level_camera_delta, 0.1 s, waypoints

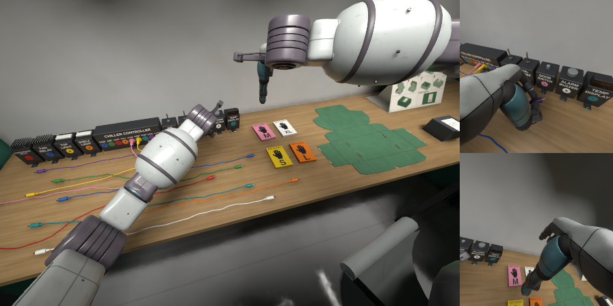R 116 287 601, 4 94 35, 12 -35 93, 85, tips 21 -14 152, 22 129 153, 9 54 93. L -107 571 654, 32 89 32, 80 -8 -59, 0, tips 25 -43 133, 27 -70 135, 9 -56 78. Base. Head -27 47. Camera 656, 0 73 68, 100 0 0

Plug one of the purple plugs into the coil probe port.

R500500499500499501501t500500500m500500500 L479474488497473492501t502488494i503512494m500501500 B500500500 E503499
